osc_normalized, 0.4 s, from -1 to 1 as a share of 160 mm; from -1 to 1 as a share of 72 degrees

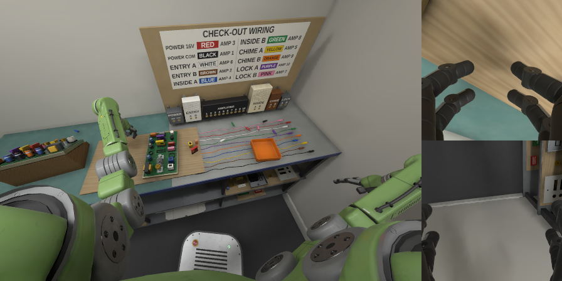R 319 -542 126, 0 0 -100, 98 20 0, 126, tips 18 -74 147, 18 74 147, -18 74 147, -18 -74 147. L 586 539 68, 12 14 -98, -80 60 -1, 40, tips 19 28 147, 18 -27 147, -18 -28 147, -18 27 147. Base. Camera 109 7 707, 61 5 -79, 9 -100 0

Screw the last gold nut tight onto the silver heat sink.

[0.001, 0.005, 0.002, 0.000, 0.000, 0.000, -1.00, 0.000, 0.000, 0.000, 0.000, 0.000, 0.000, 0.000, 0.000, 0.000, 0.000, 0.000, 0.000, -0.246, 0.587, -0.099, 0.001, -0.001, 0.133, 0.36, 0.000, 0.000, 0.000, 0.000, 0.000, 0.000, 0.000, 0.000, 0.000, 0.000, 0.000, 0.000, 0.000, 0.000, 0.000]
